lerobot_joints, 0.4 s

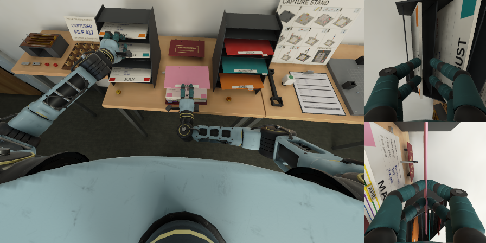R joints 36 17 -93 93 -57 -83 104, 497 7 119, 100 4 2, -2 0 100, 0, tips 19 -5 130, 19 8 130, -19 8 130, -19 -5 130. L joints 23 57 -33 107 2 -37 61, 639 314 228, 96 -1 -28, -28 0 -96, 13, tips 18 15 131, 19 -15 131, -19 -14 131, -19 15 131. Torso joints 699. Base. Head 4 67. Camera 112 5 615, 39 2 -92, 6 -100 0
{"right_j1.pos": 36.3, "right_j2.pos": 17.0, "right_j3.pos": -93.3, "right_j4.pos": 92.9, "right_j5.pos": -56.6, "right_j6.pos": -82.7, "right_j7.pos": 103.7, "right_grip.pos": 0, "right_thumb_x.pos": 18.6, "right_thumb_y.pos": -4.6, "right_thumb_z.pos": 130.0, "right_index_x.pos": 18.6, "right_index_y.pos": 7.8, "right_index_z.pos": 130.2, "right_middle_x.pos": -18.6, "right_middle_y.pos": 7.8, "right_middle_z.pos": 129.9, "right_ring_x.pos": -18.6, "right_ring_y.pos": -4.9, "right_ring_z.pos": 129.7, "left_j1.pos": 22.8, "left_j2.pos": 56.9, "left_j3.pos": -33.0, "left_j4.pos": 107.4, "left_j5.pos": 1.7, "left_j6.pos": -36.7, "left_j7.pos": 61.4, "left_grip.pos": 12, "left_thumb_x.pos": 18.4, "left_thumb_y.pos": 15.0, "left_thumb_z.pos": 131.0, "left_index_x.pos": 18.6, "left_index_y.pos": -14.5, "left_index_z.pos": 131.3, "left_middle_x.pos": -18.6, "left_middle_y.pos": -14.5, "left_middle_z.pos": 130.9, "left_ring_x.pos": -18.6, "left_ring_y.pos": 14.7, "left_ring_z.pos": 131.4, "t1.pos": 698.8, "forward.pos": 0.0, "left.pos": 0.0, "turn_left.pos": 0.0, "pan.pos": 3.6, "tilt.pos": 66.8}

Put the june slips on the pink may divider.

{"right_j1.pos": 35.0, "right_j2.pos": 16.0, "right_j3.pos": -94.0, "right_j4.pos": 89.3, "right_j5.pos": -58.1, "right_j6.pos": -82.2, "right_j7.pos": 106.3, "right_grip.pos": 0, "right_thumb_x.pos": 18.6, "right_thumb_y.pos": 10.5, "right_thumb_z.pos": 122.0, "right_index_x.pos": 18.6, "right_index_y.pos": -18.1, "right_index_z.pos": 114.2, "right_middle_x.pos": -18.6, "right_middle_y.pos": -15.8, "right_middle_z.pos": 116.5, "right_ring_x.pos": -18.6, "right_ring_y.pos": 17.6, "right_ring_z.pos": 115.8, "left_j1.pos": 22.8, "left_j2.pos": 56.9, "left_j3.pos": -33.0, "left_j4.pos": 107.4, "left_j5.pos": 1.7, "left_j6.pos": -36.7, "left_j7.pos": 61.4, "left_grip.pos": 12, "left_thumb_x.pos": 18.4, "left_thumb_y.pos": 15.0, "left_thumb_z.pos": 131.0, "left_index_x.pos": 18.6, "left_index_y.pos": -14.0, "left_index_z.pos": 131.2, "left_middle_x.pos": -18.6, "left_middle_y.pos": -14.6, "left_middle_z.pos": 130.9, "left_ring_x.pos": -18.6, "left_ring_y.pos": 14.9, "left_ring_z.pos": 131.5, "t1.pos": 698.8, "forward.pos": 0.0, "left.pos": 0.0, "turn_left.pos": 0.0, "pan.pos": 3.6, "tilt.pos": 66.8}
